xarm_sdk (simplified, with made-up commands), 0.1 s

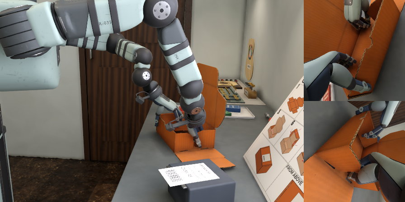R 552 -81 16, 31 -6 -95, 23 97 2, 0, tips 11 34 104, 16 44 105, 3 44 104, -10 43 101. L 493 72 41, 4 16 -99, -94 34 2, 65, tips 15 -1 105, 17 -77 106, 3 -80 105, -10 -82 101. Base. Camera 166 -906 390, 26 94 -25, 97 -26 1
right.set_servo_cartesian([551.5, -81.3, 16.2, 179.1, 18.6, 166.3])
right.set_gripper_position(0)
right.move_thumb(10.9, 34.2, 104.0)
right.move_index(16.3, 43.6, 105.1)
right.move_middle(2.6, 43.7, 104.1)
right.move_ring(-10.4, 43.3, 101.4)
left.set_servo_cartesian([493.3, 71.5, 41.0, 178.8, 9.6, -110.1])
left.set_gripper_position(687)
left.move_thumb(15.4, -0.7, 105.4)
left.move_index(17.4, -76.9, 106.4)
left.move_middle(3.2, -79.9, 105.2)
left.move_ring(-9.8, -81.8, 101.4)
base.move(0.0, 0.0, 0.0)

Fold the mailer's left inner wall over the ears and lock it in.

right.set_servo_cartesian([548.9, -86.0, 0.4, 180.2, 17.5, 166.6])
right.move_thumb(17.8, 67.2, 85.0)
right.move_index(16.4, 25.7, 95.6)
right.move_middle(3.6, 36.8, 100.8)
right.move_ring(-9.8, 39.8, 100.0)
left.set_servo_cartesian([495.3, 78.7, 33.5, 175.6, 11.5, -110.7])
left.set_gripper_position(689)
left.move_thumb(12.3, -0.6, 105.4)
left.move_index(17.4, -78.0, 105.9)
left.move_middle(3.2, -79.5, 105.1)
left.move_ring(-10.6, -76.4, 102.2)
base.move(0.0, 0.1, 0.0)
